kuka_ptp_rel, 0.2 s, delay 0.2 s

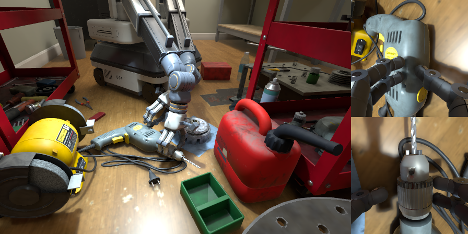R joints 28 64 182 -15 -53 73, 544 -493 28, 7 -28 -96, -7 -96 27, 53, tips 0 -35 133, 12 35 134, -12 35 134. L joints -47 65 272 53 -59 -80, 404 -447 71, -32 -65 -69, 5 71 -70, 13, tips 0 16 145, 12 -14 146, -12 -15 147. Torso joints 18. Camera 814 -897 467, -47 72 -52, 83 56 3

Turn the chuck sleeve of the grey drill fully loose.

R: GRIP(51.1)
R: SET_index({index_x 0.0, index_y -1.8, index_z -0.6})
R: SET_middle({middle_x 0.0, middle_y -1.2, middle_z -1.6})
L: GRIP(0.0)
